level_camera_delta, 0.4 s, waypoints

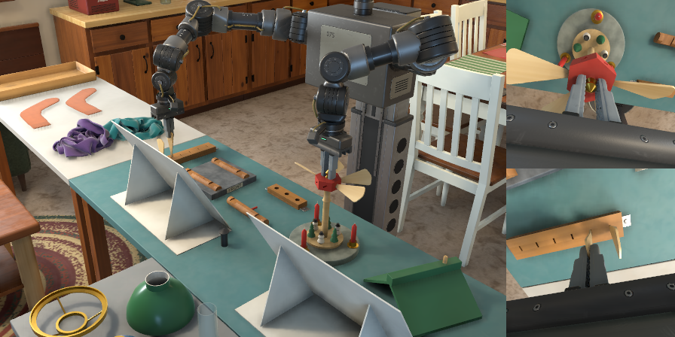R -309 791 1800, 1 100 -1, -78 0 -63, 2. L 196 678 1275, 0 100 0, -61 0 79, 15. Base. Camera 912, 0 46 89, 100 1 0

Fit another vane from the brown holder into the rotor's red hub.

R539426459491512479498 L501500500500517500485 B500500500
